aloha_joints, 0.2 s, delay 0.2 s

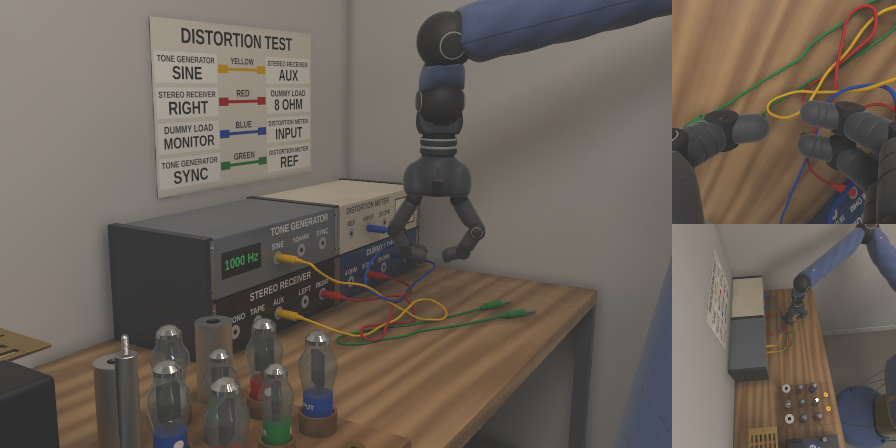R joints 119 53 -124 111 -74 10 109, 714 -389 117, 2 -2 -100, 81 58 1, 24, tips 0 -24 159, 15 22 160, -15 23 159. Torso joints 677. Base. Camera -6 528 403, 71 -68 -19, -69 -72 0
[2.083, 0.922, -2.172, 1.933, -1.298, 0.183, 1.901, 0.16, 0.000, -0.024, 0.159, 0.015, 0.022, 0.160, -0.015, 0.023, 0.159, 0.677, 0.000, 0.000, 0.000]

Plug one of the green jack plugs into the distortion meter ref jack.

[2.111, 1.090, -2.202, 1.960, -1.355, 0.146, 2.323, 0.15, 0.000, -0.024, 0.159, 0.015, 0.022, 0.160, -0.015, 0.022, 0.160, 0.676, 0.000, 0.000, 0.000]
